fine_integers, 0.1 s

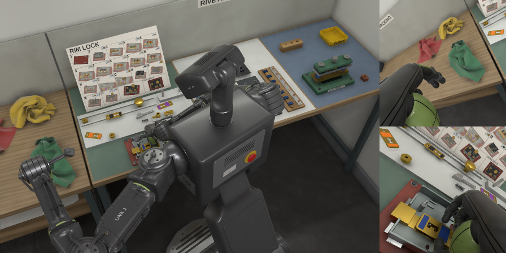R 396 54 848, 5 10 -99, 97 -25 2, 17, tips 16 22 108, 18 62 109, 6 45 63, -10 43 56, -22 42 51. L 302 485 1100, 0 -1 -100, -100 0 0, 79, tips 15 0 124, 24 -94 126, 7 -94 125, -10 -40 66, -21 -39 60. Base. Camera -542 517 2169, 53 -38 -76, -60 -80 -2
39579,5431,84776,-24449,-18877,-1539,1683,1637,2169,10766,1809,6243,10910,629,4461,6261,-1032,4257,5613,-2209,4187,5132,30193,48549,110005,22131,-22220,136,7930,1478,33,12405,2364,-9431,12554,657,-9362,12527,-970,-4038,6616,-2114,-3888,5975,0,0,0

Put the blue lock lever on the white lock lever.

39567,5423,84788,-24438,-18883,-1542,2565,1487,1502,10769,1708,7112,10866,628,4412,6506,-1037,4266,5743,-2141,4087,5287,30198,48543,110002,22131,-22222,132,7956,1476,70,12392,2368,-9413,12557,661,-9349,12529,-973,-4045,6618,-2090,-3880,5976,-16,12,0
